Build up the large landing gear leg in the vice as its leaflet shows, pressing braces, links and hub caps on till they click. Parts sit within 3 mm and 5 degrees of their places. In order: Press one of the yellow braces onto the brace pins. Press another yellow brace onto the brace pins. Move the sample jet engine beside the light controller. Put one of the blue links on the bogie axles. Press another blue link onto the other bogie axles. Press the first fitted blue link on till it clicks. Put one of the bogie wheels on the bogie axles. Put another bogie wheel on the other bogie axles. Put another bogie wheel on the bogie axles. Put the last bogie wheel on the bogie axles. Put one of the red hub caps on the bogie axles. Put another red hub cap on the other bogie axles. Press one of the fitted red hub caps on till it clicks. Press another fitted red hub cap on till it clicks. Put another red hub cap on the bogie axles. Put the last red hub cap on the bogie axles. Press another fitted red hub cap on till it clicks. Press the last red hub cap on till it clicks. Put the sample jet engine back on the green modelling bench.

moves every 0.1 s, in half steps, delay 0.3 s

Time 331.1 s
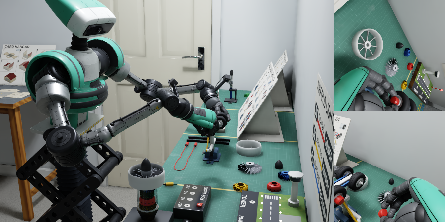C518 R531622568514586548599486497006t515534624i524559626m506551624r490542557l478542552e424615521 L548624611482497402440421513006t516464624i524438625m506447624r490458560l479460555e478623716

Lt500496499
hold
Lt500498499i500502499
Lt501500500i500501500
Lt500501500i500499500m500499500
Lt500502500i500498500m500498500
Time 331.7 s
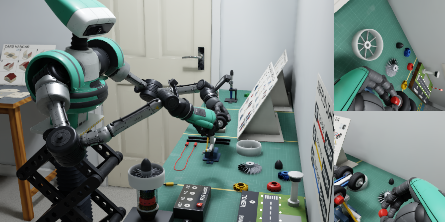C518 R531622568514586548599486497006t515534624i524559626m506551624r490542557l478542552e424615521 L548624611482497402440421513006t515464624i524438625m506447624r490458560l479460555e478623716

Lt500502500i500497500m500497500
Lt500503500i500497500m500497500
Lt500503500i500499500m500493501r500500502l500500502
Li500501500r500501503
L501498506i500503500r500502503l500501502
L503500515498500499500m500498500r500501503l500500502
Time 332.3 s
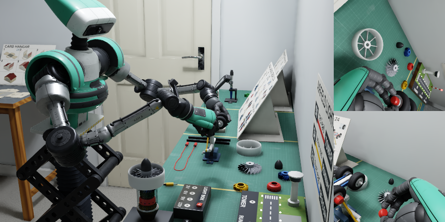C518 R531622568514586548599486497006t515534624i524559626m506551624r490542557l478542552e424615521 L548624611482497402440421513012t515467624i524435625m506444624r490458560l479460555e478623716

L508504522
L515512517r500500502l501500502
L517516508
L514516498
L509512495
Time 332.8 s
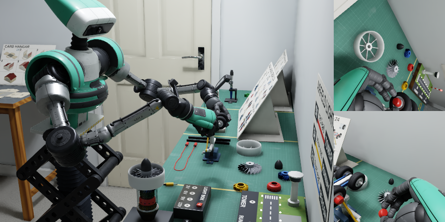C518 R531622568514586548599486497006t515534624i524559626m506551624r490542557l478542552e424615521 L549625613482497402440421514016t515469624i524437625m506438625r490460565l478461558e477623717

L502506491
L497500490
L496498489
L495498483
L495498481t500501500
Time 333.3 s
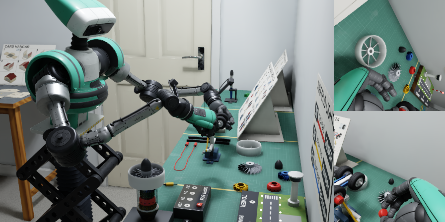C518 R531622568514586548599486497006t515534624i524559626m506551624r490542557l478542552e424615521 L552628613482497402440421514016t515469624i524437625m506437625r491460566l479461559e478624715

L493498479
hold
hold
L495500481t501501501
hold
